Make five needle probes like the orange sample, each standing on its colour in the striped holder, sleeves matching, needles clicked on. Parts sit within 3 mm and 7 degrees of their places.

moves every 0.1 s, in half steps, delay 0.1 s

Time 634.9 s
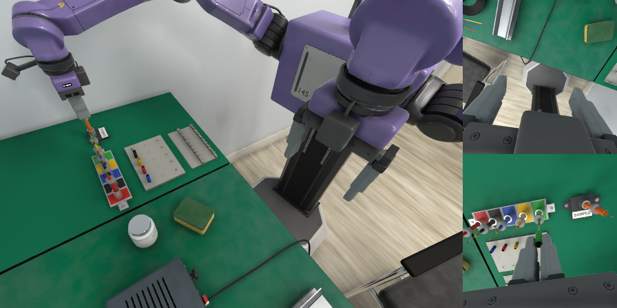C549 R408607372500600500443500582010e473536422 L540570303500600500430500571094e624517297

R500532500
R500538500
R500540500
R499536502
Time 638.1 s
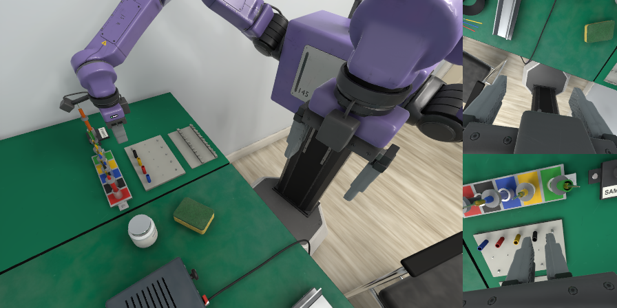C549 R429630372500600500443499582020e474533430 L540570303500600500430500571094e624517297

R562566470e497512472
R543558478498500499500e495516475
R528546486
R515528492
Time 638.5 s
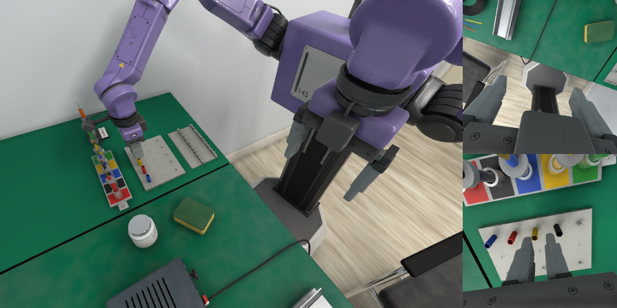C549 R439641367500600500443500582020e473535424 L540570303500600500430500571094e624517297

hold
hold
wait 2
R500506500
R500512500
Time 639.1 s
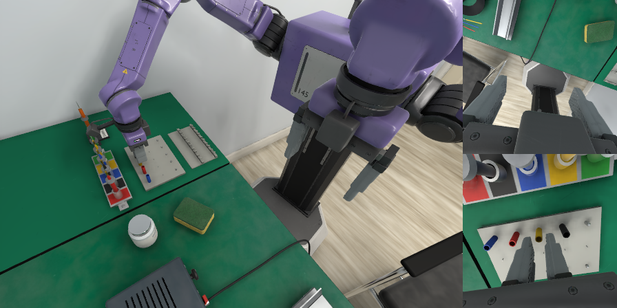C549 R440642366500600500443500582020e473536424 L540570303500600500430500571094e624517297

R500518500
R498518499
R500514500
R500508500
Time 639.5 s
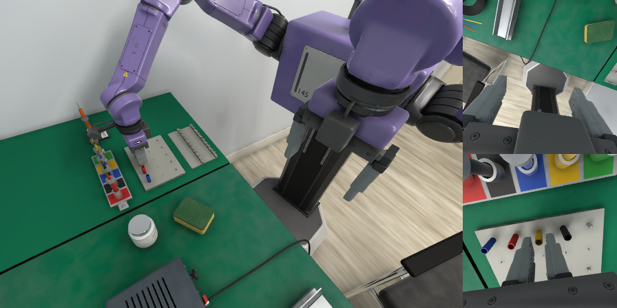C549 R440645366500600500443500582020e473537423 L540570303500600500430500571094e624517297

hold
R500500500500500500489
hold
hold
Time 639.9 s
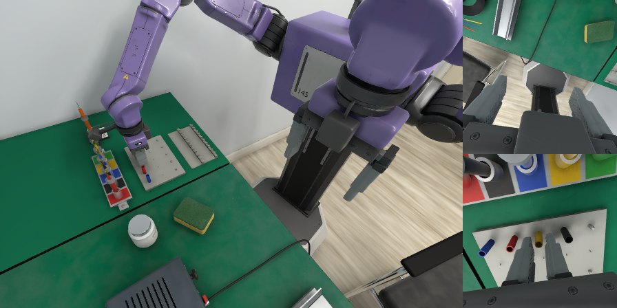C549 R440646366500600500443500582009e472538423 L540570303500600500430500571094e624517297

hold
R500498500
R500486500500500500497
R500470500500500500507
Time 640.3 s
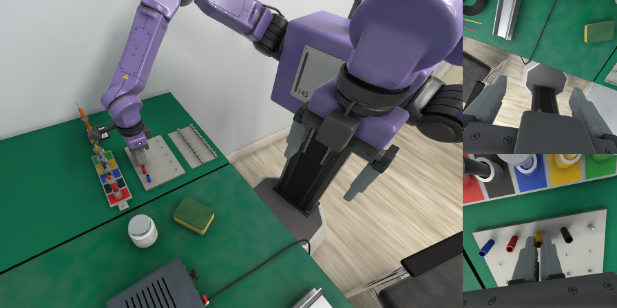C549 R440645366500600500443500582009e472537423 L540570303500600500430500571094e624517297

R500448500
R500428500
R500404500
R496386501e529448526
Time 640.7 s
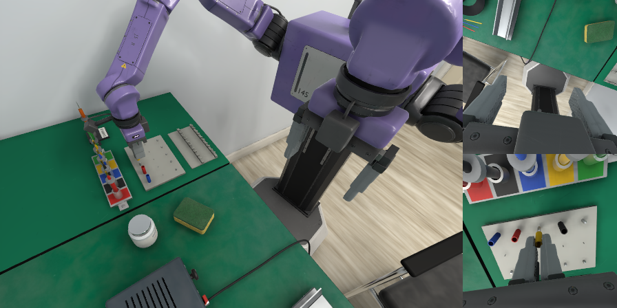C549 R440637366500600500443500582010e474534425 L540570303500600500430500571094e624517297

R480376502
R461376504
R435388506
R414406506
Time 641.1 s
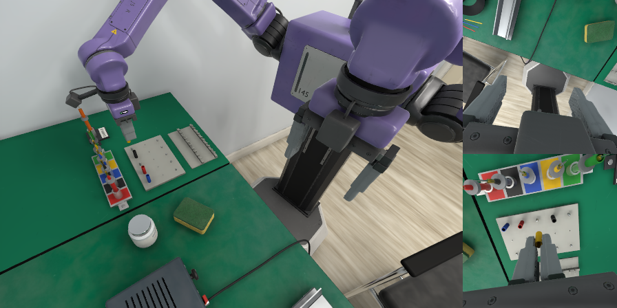C549 R435615367500600500443500582010e478526430 L540570303500600500430500571094e624517297

R399434494
R396462483
R415486477
R440502476
